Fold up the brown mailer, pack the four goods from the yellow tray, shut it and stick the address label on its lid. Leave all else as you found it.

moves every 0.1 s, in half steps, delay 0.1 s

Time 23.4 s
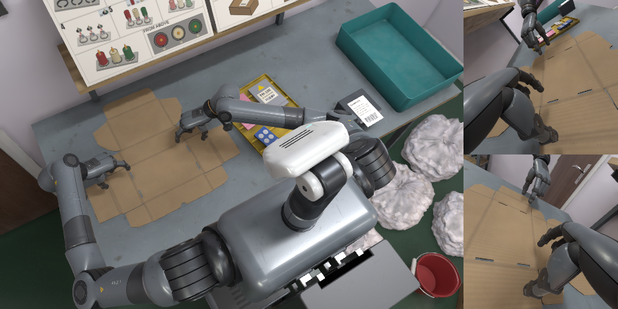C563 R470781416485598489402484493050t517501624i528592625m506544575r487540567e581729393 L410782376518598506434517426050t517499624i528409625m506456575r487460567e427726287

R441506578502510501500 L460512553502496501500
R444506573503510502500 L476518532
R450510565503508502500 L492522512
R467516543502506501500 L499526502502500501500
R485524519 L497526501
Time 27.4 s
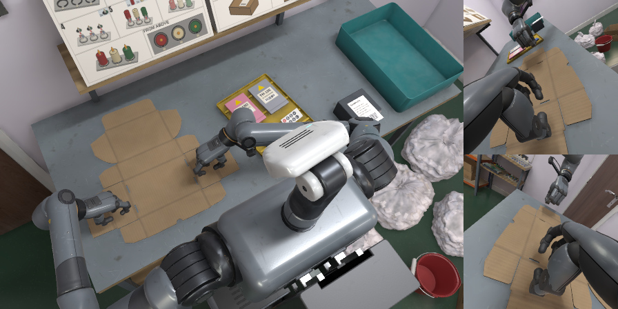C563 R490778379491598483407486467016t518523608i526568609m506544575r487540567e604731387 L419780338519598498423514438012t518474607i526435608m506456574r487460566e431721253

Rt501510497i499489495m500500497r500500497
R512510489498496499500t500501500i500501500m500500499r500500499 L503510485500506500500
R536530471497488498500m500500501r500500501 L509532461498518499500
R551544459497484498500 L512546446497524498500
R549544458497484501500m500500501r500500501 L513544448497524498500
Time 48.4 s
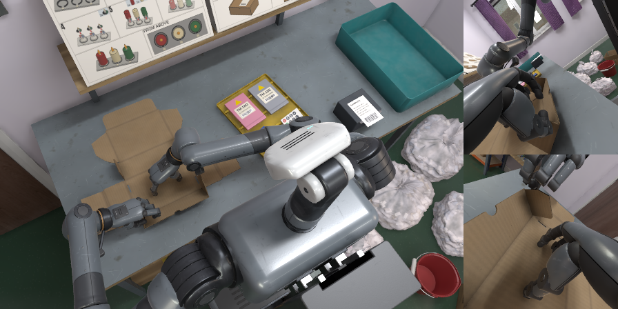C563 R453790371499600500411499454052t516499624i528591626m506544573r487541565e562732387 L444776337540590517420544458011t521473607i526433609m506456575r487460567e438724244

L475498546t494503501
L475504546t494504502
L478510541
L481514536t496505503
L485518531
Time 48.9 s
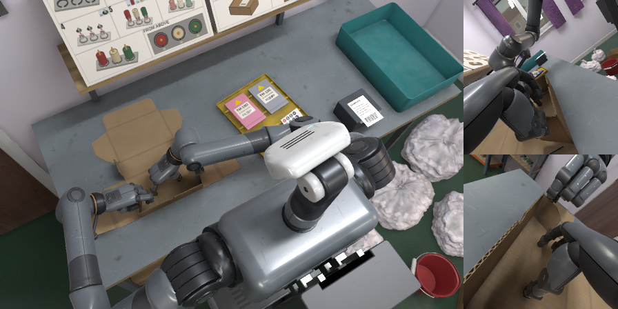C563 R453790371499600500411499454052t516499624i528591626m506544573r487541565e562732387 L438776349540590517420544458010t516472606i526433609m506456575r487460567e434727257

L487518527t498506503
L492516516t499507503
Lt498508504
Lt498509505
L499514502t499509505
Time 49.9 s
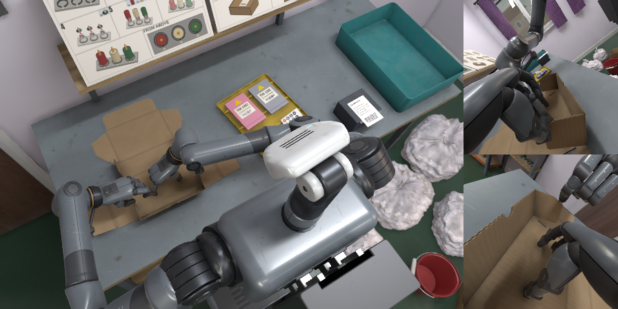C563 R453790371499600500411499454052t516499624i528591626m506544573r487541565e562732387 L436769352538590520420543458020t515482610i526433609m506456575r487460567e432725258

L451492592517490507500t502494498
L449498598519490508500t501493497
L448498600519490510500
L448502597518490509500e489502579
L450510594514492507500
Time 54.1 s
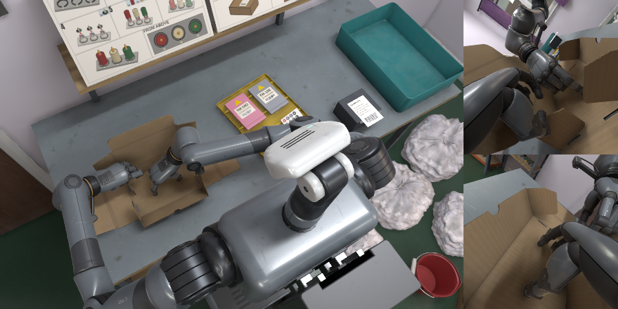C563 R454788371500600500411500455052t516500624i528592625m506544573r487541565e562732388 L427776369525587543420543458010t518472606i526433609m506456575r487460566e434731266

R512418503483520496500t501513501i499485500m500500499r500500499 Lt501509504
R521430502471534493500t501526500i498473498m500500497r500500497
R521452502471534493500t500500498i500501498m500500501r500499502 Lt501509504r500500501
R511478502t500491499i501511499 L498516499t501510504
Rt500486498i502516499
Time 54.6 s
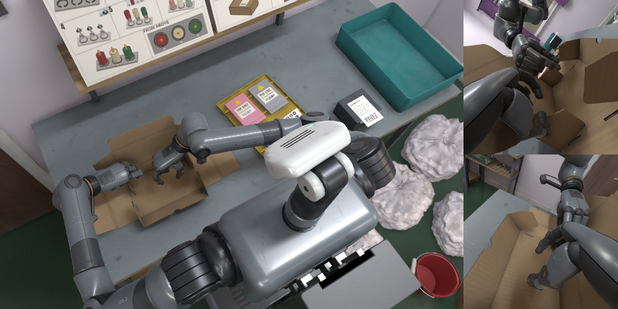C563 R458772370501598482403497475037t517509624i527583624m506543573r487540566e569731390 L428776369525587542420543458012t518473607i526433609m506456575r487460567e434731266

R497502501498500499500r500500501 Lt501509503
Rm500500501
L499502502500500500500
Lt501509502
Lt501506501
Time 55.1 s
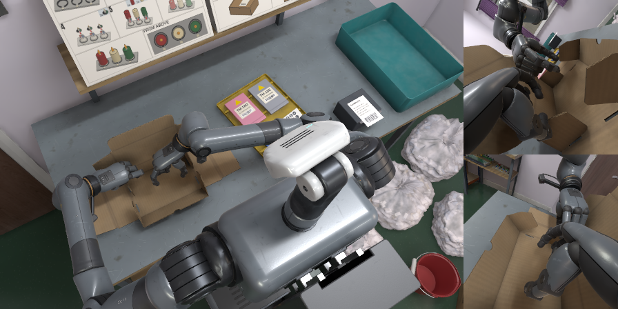C563 R458772370502598481403497475046t517503622i527589624m506544575r487540567e569731390 L428775369524587542420542458016t518478608i526433609m506456575r487460567e434731265

Lt500504500
Lt500502499
hold
R505490503491510499500 Lt500503500
R514478504481524497500 Lt499503501
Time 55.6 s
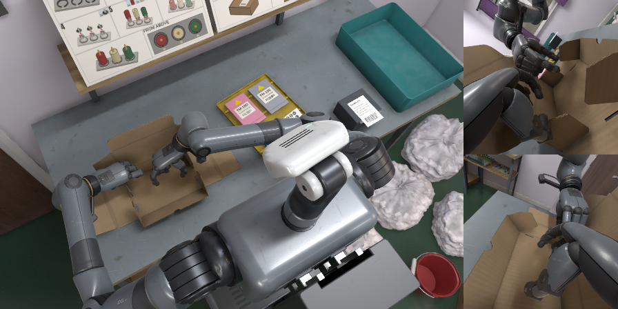C563 R458771370502598478402497478047t517503622i527589624m506544575r487540567e570731390 L428775369524587542420543458017t518478606i526433609m506456575r487460567e434731265

R524472504469536496500 Lt499503501
R531472501462542499500 Lt499503501
R533478500459544504500
R534488499458544508500 Lt499503501
R534500499460544514500
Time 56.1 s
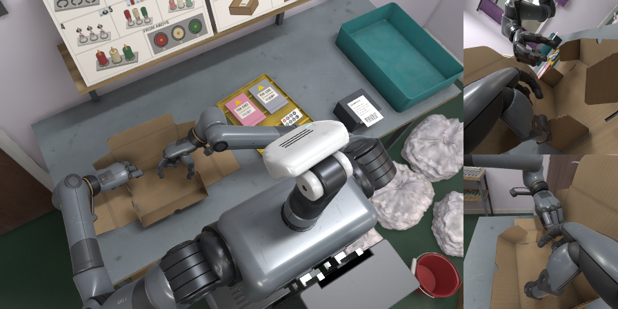C563 R466764369485585449402494518047t517503622i527589624m506544575r487540567e586739382 L428775369524587542420543458018t517479606i526433609m506456575r487460567e434731265

R534508499460544517500 Lt500504501
R535514497459546518500 L497506501
R534516496458546520500 Lt500504501
R532516495457546522500 Lt500505501
R532516495458548523500
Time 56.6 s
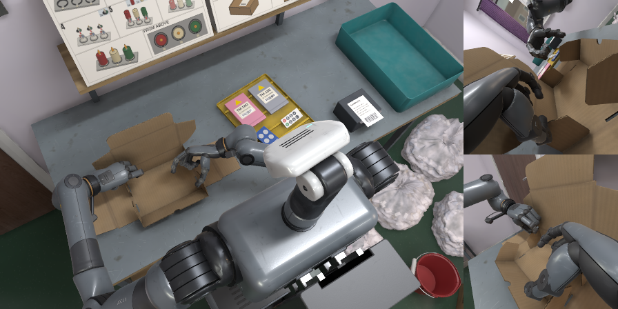C563 R475766368446554435420493560047t517503622i527589624m506544575r487540567e605748356 L428775369524587542420543458019t516480607i526433609m506456575r487460567e434731265

R533518493460546521500
R532518492461546519500 Lt500503500
R527518496465542517500 Lt500505501
R521520497468534515500 Lt501503500
R510526507478522512500 Lt500505501
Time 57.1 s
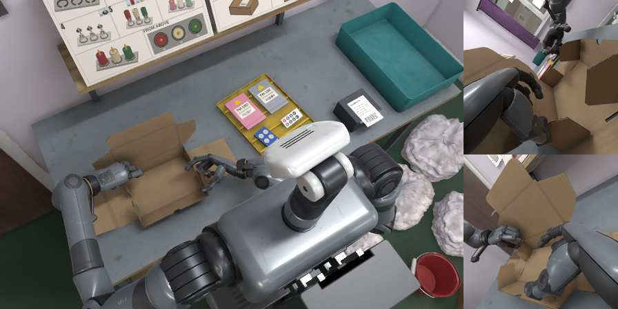C563 R482770367416522450450507586047t517503622i527589624m506544575r487540567e612748326 L428775369524587542420543458021t516482607i526433609m506456575r487460567e434731265

R495530518489512505500 Lt501502500
R491522518 Lt500505501
R494510508 Lt501502500
Lt500505501
Lt500502500
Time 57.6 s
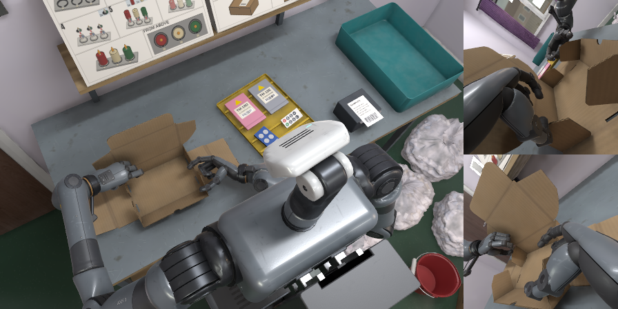C563 R481774369413518453454510588047t517503622i527589624m506544575r487540567e610749327 L428775369524587542420542458020t516482607i526433609m506456575r487460567e434731265

R499500502 Lt500505501
R497504505 Lt500502500
R493510510 Lt500505501
R490512515 Lt500502499
R490510515 Lt500505501
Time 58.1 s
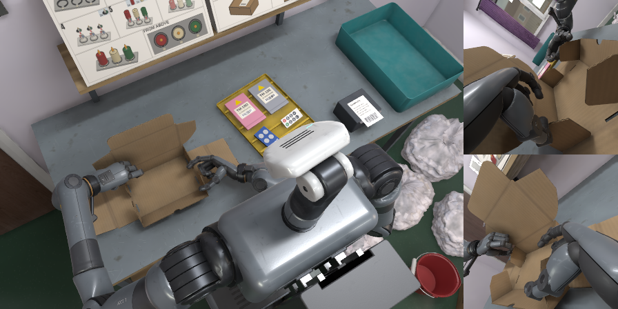C563 R480775371413518453454510588047t517503622i527589624m506544575r487540567e610749329 L428775369524587542420542458021t516482607i526433609m506456575r487460567e434731265

R488504518 Lt500502499
R485500523 Lt499504501
R481500528 Lt500502500
R480502534t499501500 Lt500504501
R480504534 Lt500502500
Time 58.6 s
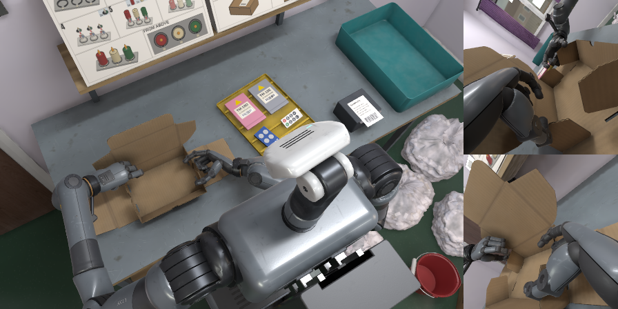C563 R476775378413518453454510588047t518503622i527589624m506544575r487540567e605751335 L428775369524587542420542458021t516482607i526433609m506456575r487460567e434731265

R481506528t498501500 Lt500504501
R483508522500500500500 Lt500502500
R485508519t497501500 Lt500504501
R487512516t497502500 Lt500502500
R487516513 Lt500505501
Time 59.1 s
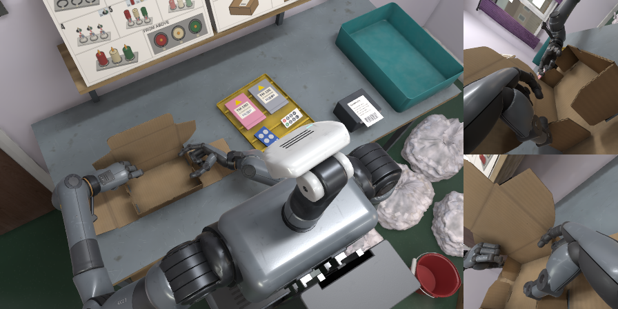C563 R472777384413517453454510588047t518503623i527589624m506544575r487540567e601752341 L428775369524587542420542458021t516482607i526433609m506456575r487460567e434731265

R490516508t499505495i500496495 Lt500502500
R494512501t498505499i500497500m500500499r500500499 Lt500505501
R499510497t498505500i500496500m500500497r500500497 Lt500502499
R502508494t497504500i500497500 Lt500505501
Rm500500497r500500497 Lt500502499
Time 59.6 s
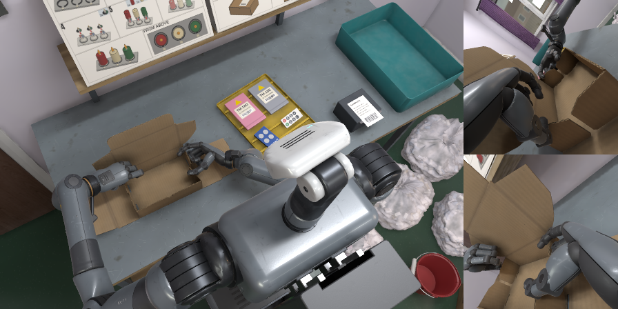C563 R471778384413517453455510589040t520508622i527584622m506544573r487540565e600752342 L428775369524587542420542458021t516482607i526433609m506456575r487460567e434731265

Rm500500497r500500497 Lt500504501
Rm500500497r500500497 Lt500501499
Rm500500497 Lt499504501
Rm500500497r500501498 Lt500502500
R499508497 Lt499504501
Lt499502499
Rr500501499 Lt499504501
Lt499502499
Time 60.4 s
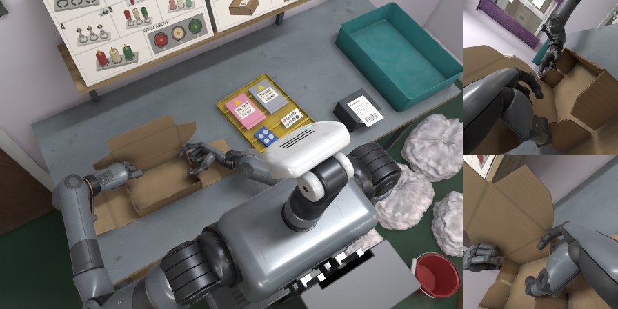C563 R471778384413517453455510588036t521510620i527582621m506544567r487542560e600752342 L428775369524587542420542458021t516482607i526433609m506456575r487460567e434731265

Lt499504501
Lt499501499
Lt499504501
Lt499501499
Lt499504501
Lt500502500
Lt499504501
Lt500502500
Lt499504501
Lt500502499
Lt499504501
Lt500502499
Lt499504501
Lt500501499
Lt499504501
Lt499501499
Lt499504501
Lt499502500
L479494488496502495500t499504501
L453478469490504493500t500502500
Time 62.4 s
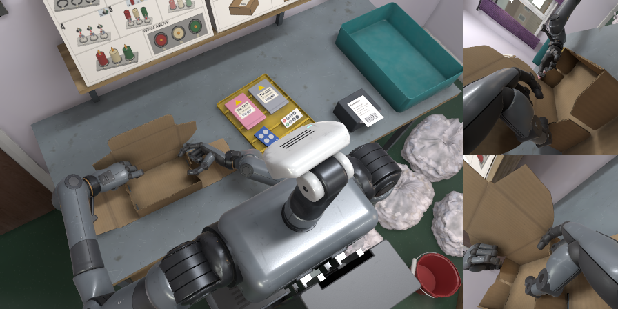C563 R471778384413517453455510588036t521510620i527582621m506544567r487542560e600752342 L426775368525588541420543458022t515484607i526433609m506456575r487460567e433730265

L434482454483508493500t501499499
L427502440476512493500t501493501
L423516435468514493500t501492501
L422520434466514494500t501492500
L425522436467512495500
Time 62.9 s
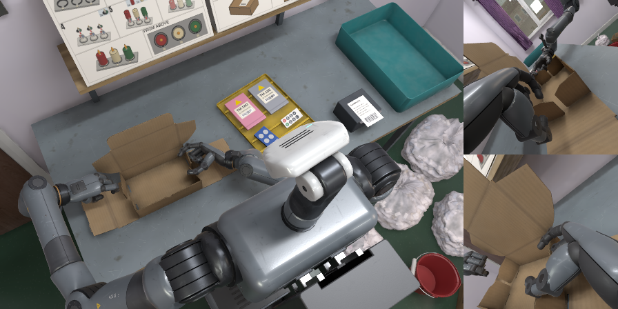C563 R471778384413518454455510589037t521510620i527582621m506544567r487542560e600752342 L407775351534593517418538457016t517477608i526433609m506456575r487460567e425722272

L427526437469512496500
L441536449475510498500
L456546466482506498500
L473556480488504499500
L488564492
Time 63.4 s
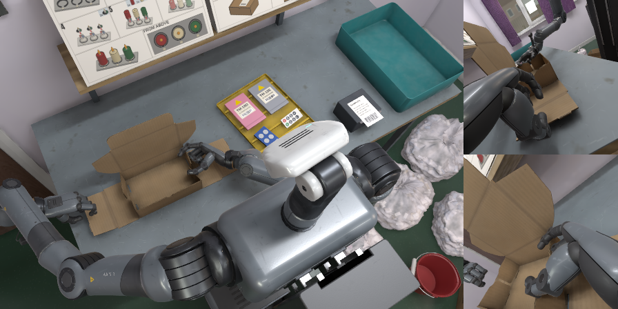C563 R471778384413518454455510589037t521510620i527582621m506544567r487542560e600752342 L394785338538592497417533456013t517475607i526433609m506456575r487460567e422718289

L505552503
L522524514
L528504516
L526498512
L519484510t501498499e498502467
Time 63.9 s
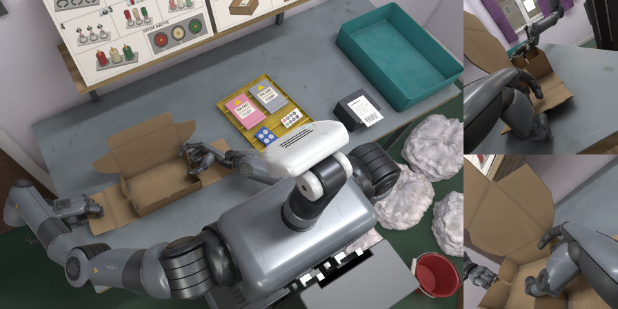C563 R471778384413518453455510589037t521510620i527583621m506544567r487542560e600752342 L398792340537593496416532456014t517475607i526433609m506456575r487460567e424721290

L516468508502500497500t500499500
L519450511
L526442512502500494500
L532438517502500497500
L539442521
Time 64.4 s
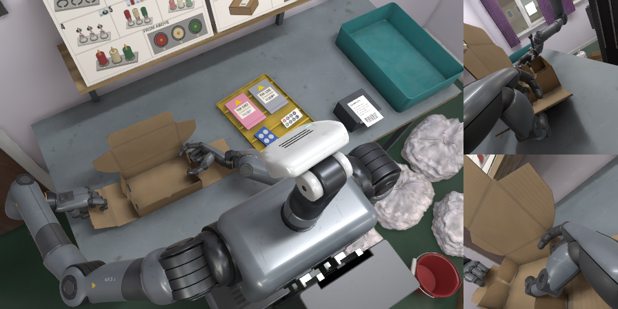C563 R471778384413517453455510589037t521510620i527583621m506544567r487542560e601752342 L405778344539592497417534457014t517475608i526433609m506456575r487460567e423720279

L548446525503498499500
L558452529506498499500
L569462534506498502500t501499500e505500467
L577472539508496503500
L583490541508496503500
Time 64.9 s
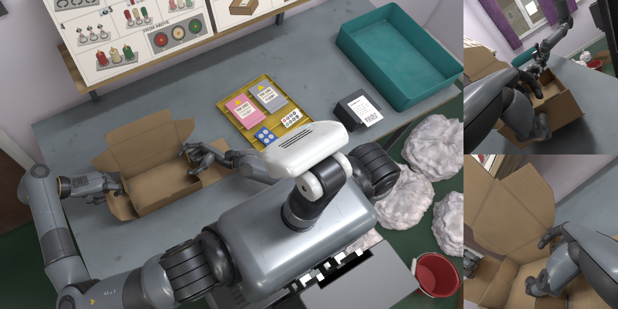C563 R471778384413518453454510588037t520510620i527583621m506544567r487542560e601752342 L421766352536593502416534457015t517477609i526433609m506456575r487459568e425720269

L577506539507496504500t501497499r500501498
L569518534507496507500r500500499
L559524530508496510500t500498500
L537518520504498508500
L516512508t499500501i500501499
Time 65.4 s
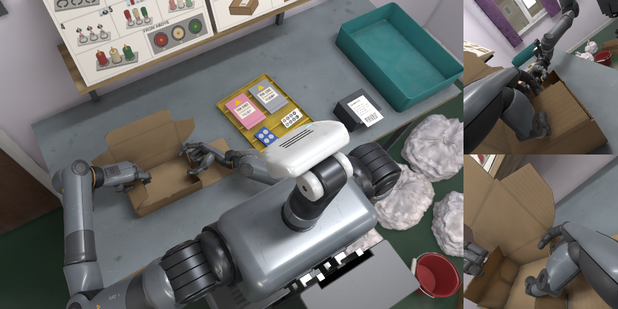C563 R471778384413518453454510588037t520510620i527583621m506544567r487542560e601752342 L437769360529595508415530456014t518475607i526431610m506456575r487460566e428724267

hold
Li500502499
hold
Rt497504500i500495500 L484488494503498499500
Rt497509499i499490499m500501499 L457460478509496501500
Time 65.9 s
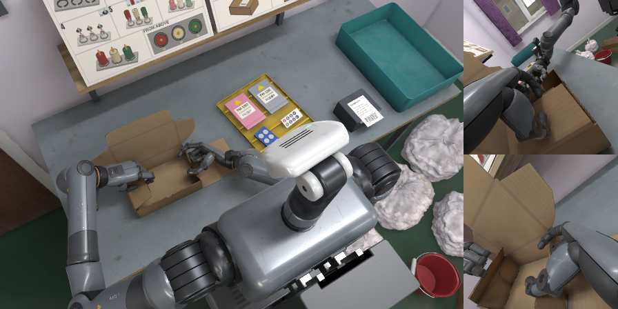C563 R471778384413518453454510588036t520510620i527582621m506544567r487542560e601752342 L437768360529595509415530456013t517474608i526433609m506456575r487460566e428724266

Rt497512499i499488498m500501498r500501498 L431446464516496501500
Rt498510499 L416454456517496499500
Rt498506499i500495499m500500498r500501498 L403474450517494499500i500499500
Ri500499500m500500498 L386496444518494498500t500501500e498486482
Rr500500499 L379512439522494496500e495492497
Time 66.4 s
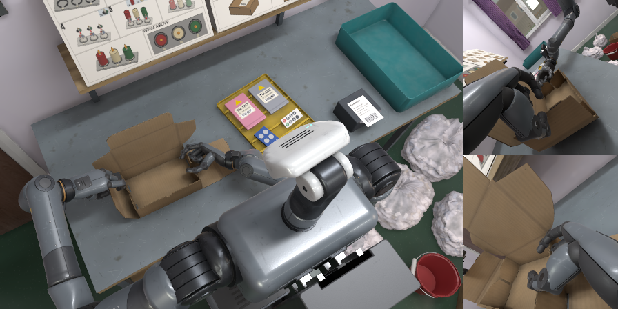C563 R471778384413517453454510588022t521520620i526572619m506545565r486543557e601752342 L413758348528592526418537457012t517474608i526433609m506456575r487459566e428719258

L387522442522492496500
Ri500499500 L409540452519492496500
Rt497503500i500498500 L442566471517494497500
L468582486516494498500
Rt498504500 L481582492513494499500
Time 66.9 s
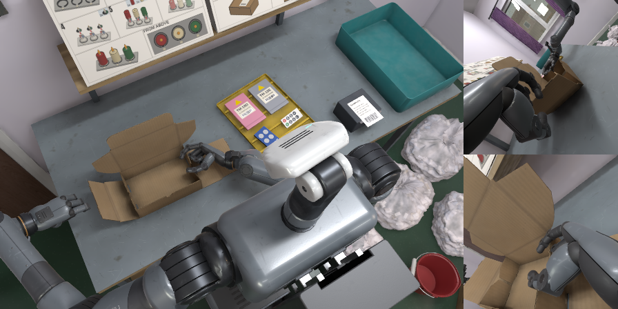C563 R471778384413518454455510589022t520520620i526572620m506545564r486543557e601752342 L393772338529584545422548460013t517475608i526433609m506456575r487459566e428723263

Rt498504499i500497499 L497562501511494498500t500502500i500498500
Rt498505499 L523530513508494498500
Ri500499500 L547506524506496499500t500505500i500495500e523516469
Rt498496503i501507504m500501503r500499503 L567496533506498499500t500505500
Rt497483504i501513505m500500506r500498508 L577492539i500496500
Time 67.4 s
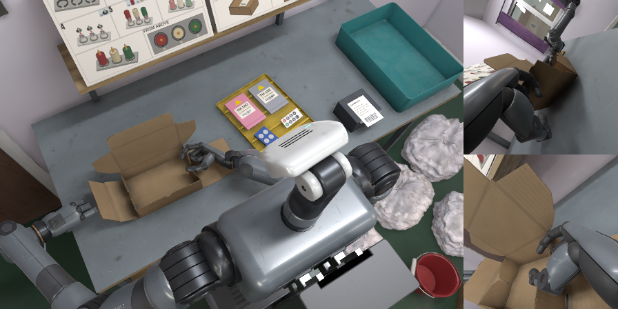C563 R471778384413517454455510589018t520524619i526572620m506545564r486542557e601752342 L401779342529580553425553461020t517479608i526429609m506456575r487459566e433729261

Rt496479504i501515504m500498509r500499507 L579490540t500506500i500495500
Rt496480502i502516503m500499508r500499506 L577488539t500504500i500495500
Rt494484500i501513501r500499504 L574488537t500505502i501493502
Rt493487499i501510501m500501503 L571492535498500503500i500493502e516504479
Rt491491499 L564502533492500516500
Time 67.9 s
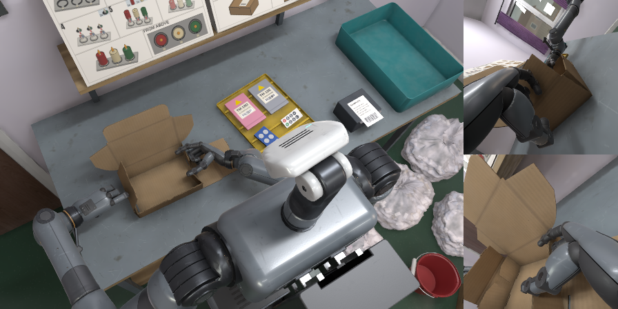C563 R471777384413517454455510589053t522500624i528595625m506544574r487540566e600752342 L421776353528580553424552460029t517485609i527422610m506456575r487459566e440732254

Rt493502500i500498501 L556514528486500529500t500498499i500499502
Rt495514500i499485501m500500498r500501498 L543526522483498539500t501493497i500502501m500500498r500500499
Rt496527499i498473500m500500497r500500497 L524526514486498546500t501489497i499509499m500500497r500500497
Rt497536495i497463496 L509532504488498543500t501483495i499514496
Rt497525496i498474496m500500497r500500497 L498538496488498536500t501485497i499511499m500500497r500500497
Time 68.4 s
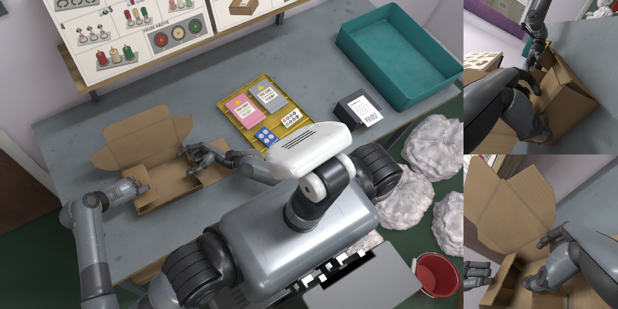C563 R471777384413517454455510589023t522521624i526575626m506544572r487540564e600752342 L430777358498590543413520455018t518477607i526430603m506456572r487459564e439728249

Rt497505499i500493498m500500497r500500497 L491542492490498529500t501487497i499510501m500500497r500500497
Rt496487502i501510501m500500497r500500497 L488542489494500520500t501484495i499511502m500500497
Rt496481503i501516502m500500497r500500497 L486544488t501483494m500500497r500500497
Rt496481502i501515502m500500497r500500497 L482546488t501482493i499512502m500500497r500500497
R495512497t496484501i501513501m500500497 L478546486497504501500t501482493i499513502m500500497
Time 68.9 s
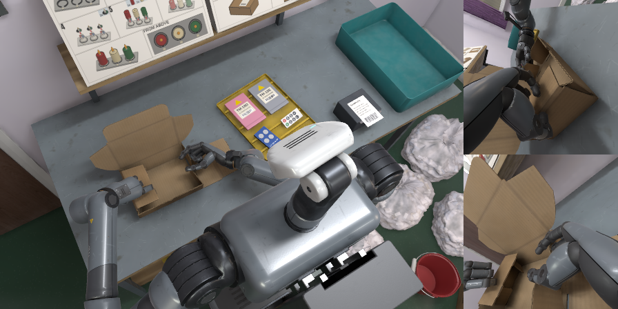C563 R472777384413517454455509589024t521520624i526576625m506545568r487540560e600752342 L430777358486590541412508453015t519475608i526431601m506456568r487459560e439726247

Rt496487500i501510500m500500497r500501498 L475546483501504496500m500500497r500499497
Rt496489500i501508500m500500499r500502500 L473548482503502488500t501483493m500500497
Ri501507500m500499501r500501502 L471546483507504476500i499514502
Rt495492500m500499503r500500503 L472546484510506463500
Rt495493499m500499504r500499503 L477544487512506464500m500499499r500499499
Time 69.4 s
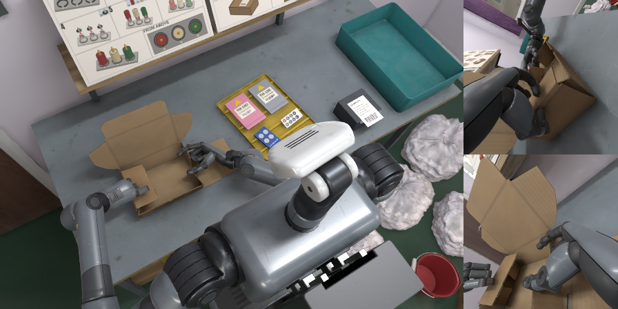C563 R471777384413517454455509589039t522509625i527586626m506544568r487541560e600752342 L427778356506588547416530455005t517467605i526434599m506456564r487458557e440729249

Ri500503499r500499503 L487542494505504482500t502489496i499511504
R500516500i500503500m500500503
Rr500500502 Li499512503
Ri500502500m500500502r500500502 L494542498t503489495i499513502
Rt495494499
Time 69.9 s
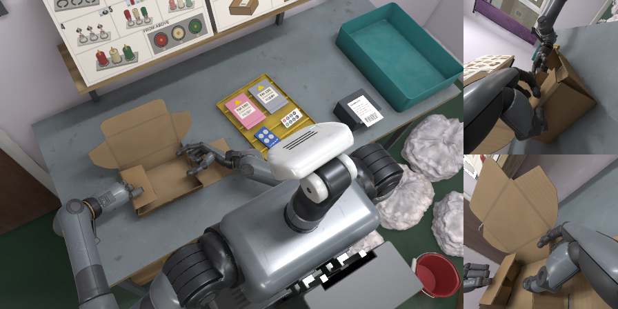C563 R471777384413517454454509589041t521508624i527589626m506543571r487541564e600752342 L427778356515586549419539457005t517466605i526433601m506455563r486457556e441730251

Rm500501502
Rt496498499i500499500 L492538497499502502500t503491496i499512502
Rt496501499i500496500m500501499r500500498 L496526499501502498500t502494498i499510504
R500516500m500500497r500500497 L499516502502502494500t502495499i499509502
Ri500498500 L501510503503502492500t501499500i499505503m500501503r500501503
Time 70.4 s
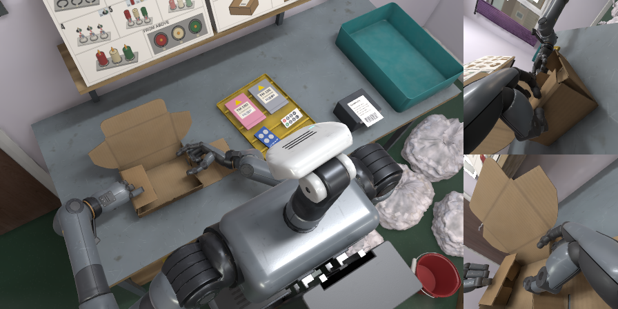C563 R471777384413517454454509589038t522510624i527586625m506544571r487540563e600752342 L428777356518585550420542458005t516467606i526435603m506455563r486457556e441731251

Rt496502498i500497500m500500497r500500497 L498504503503502492500t501506501i500498505m500502507r500500506
R501516498t496505498i500495500m500500497r500500497 L498502503504502491500t501512501i501492505m500500508r500500507
R504516498t496505498m500500497 L496500502505500489500t501510501i501493505m500500506r500501506
R504516498m500500497r500501497 L491498499506500487500t500511501i501488503m500500506r500501505
R504516498m500500497 L486496496507500486500t500503500i501493502r500502504
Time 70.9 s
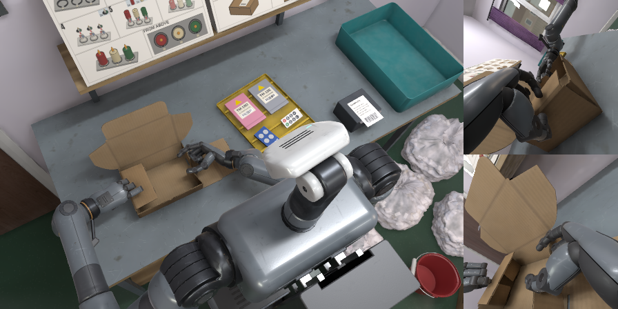C563 R471777384413517454455509589030t522515621i526579625m506544567r487541559e601752342 L428776356526581553424551460019t517478607i526429609m506456572r487459565e442733253

R504516498 L483496493507502486500t500507501i501489501
R504516498m500501498r500501499 L483496493506502487500t500506502i501490502
R504518498 L489498498503500492500i501491501
Lt500503501
R506518499 L499502502t500501500i500498500
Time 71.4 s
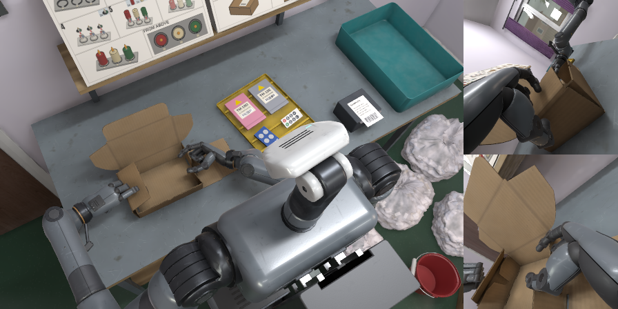C563 R472777384413517454455509589029t522516621i526578625m506545564r487542557e601752342 L425774354534576556429559463033t517486609i527415611m506457575r487460567e442734255

Li500501500
Li500503500
R502518497 Li500504500
Li500504500
Li500504500
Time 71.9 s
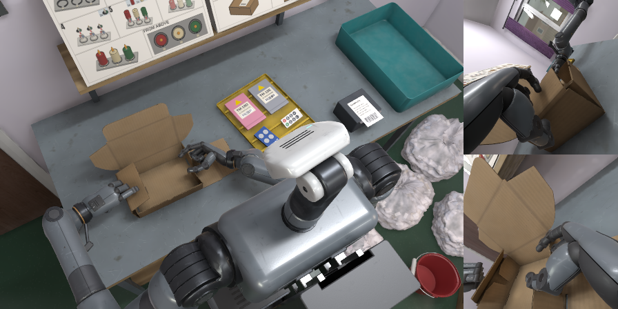C563 R472777384413517454455509589029t522517621i526578625m506545564r487542557e602752343 L425774354534576556429559463032t517486609i527418611m506457575r487460567e442734255

Li500504500
hold
L498504503
L497506505i500502500
hold
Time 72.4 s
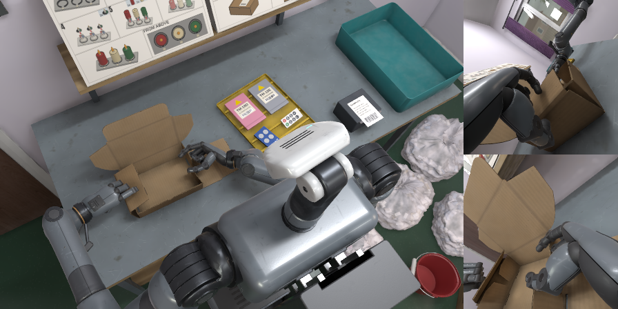C563 R472777384413517454455509589029t522517621i526578625m506545564r487542557e602752343 L425775355534576556429559463031t517486609i527421611m506457575r487460567e441734255

hold
hold
Rt496503499i500497499
Rt496511498i499489498
R502520497t496513498i499487498
Li500500499
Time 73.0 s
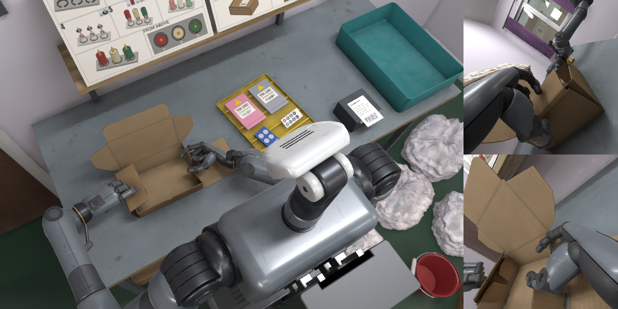C563 R472778384413518454455509589019t522523620i526571624m506545564r487542557e602752343 L425775355534576556429559463030t517486609i527422611m506457575r487460567e441734255

R502516497t497504499
R502514497m500500499r500501499
R503514495t497499500 Li500499500
Ri500502500
R502514497 Li500499501
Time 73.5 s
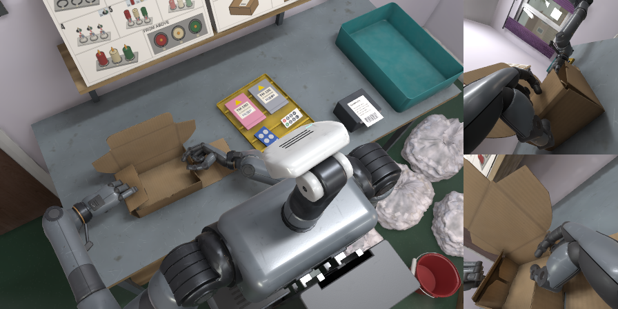C563 R472778384413517454455509589007t522531618i525564623m506545563r486543556e602752343 L425775355534576556429559463030t517486609i527422610m506457575r487460567e441734255

hold
hold
L507506504496500507500
L513512509493500514500
L517514511490500522500e494486484
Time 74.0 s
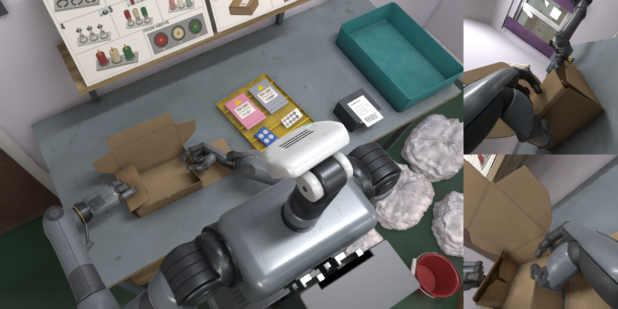C563 R472778384413517454455509589007t521531619i525564623m506545563r486543556e602752343 L426776355531578554427556462031t517486609i527421610m506457575r487460567e441733254

L521516512487500527500t500498499i500503499
R502514497 L523520513483498537500t500498500i500503500m500500499r500500499
L521522512483496544500t500495499i499505499m500500497r500500498
L512518508487498544500t500497500r500500497
L503516502491498539500m500500497
